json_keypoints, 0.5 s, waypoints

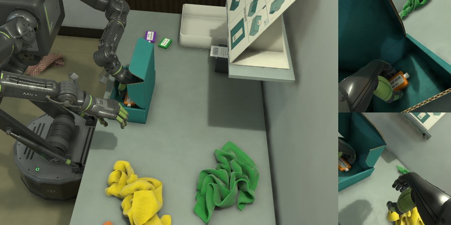R 404 -421 960, 16 6 -99, 95 26 17, 42, tips 15 18 124, 21 75 125, 4 75 125, -12 76 122, -28 77 109. L 425 -164 819, 0 0 -100, -100 5 0, 43, tips 15 -16 125, 21 -74 126, 4 -74 125, -12 -73 121, -27 -69 109. Base. Camera 624 -1335 2028, -2 68 -74, 100 8 4
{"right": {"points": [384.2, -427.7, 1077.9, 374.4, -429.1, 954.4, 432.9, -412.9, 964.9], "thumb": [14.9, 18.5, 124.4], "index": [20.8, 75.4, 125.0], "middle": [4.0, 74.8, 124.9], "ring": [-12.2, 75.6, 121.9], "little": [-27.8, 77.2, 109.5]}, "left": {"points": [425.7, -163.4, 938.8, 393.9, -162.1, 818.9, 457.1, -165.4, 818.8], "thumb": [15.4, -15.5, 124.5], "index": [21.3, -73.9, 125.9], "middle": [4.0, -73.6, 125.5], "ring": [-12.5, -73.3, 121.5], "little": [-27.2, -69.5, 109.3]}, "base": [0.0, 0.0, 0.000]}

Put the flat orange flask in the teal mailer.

{"right": {"points": [384.3, -427.6, 1078.0, 374.4, -429.1, 954.6, 432.5, -413.0, 964.9], "thumb": [15.0, 18.3, 124.3], "index": [20.8, 75.5, 125.0], "middle": [4.1, 74.9, 124.9], "little": [-27.3, 76.8, 109.1]}, "left": {"points": [425.7, -163.6, 939.0, 387.5, -162.0, 819.1, 463.4, -165.9, 818.9], "thumb": [15.4, -10.9, 124.6], "index": [21.4, -81.4, 126.0], "middle": [4.0, -81.1, 125.6], "ring": [-12.5, -80.4, 121.5], "little": [-27.1, -81.8, 109.3]}, "base": [-0.1, -0.2, 0.000]}
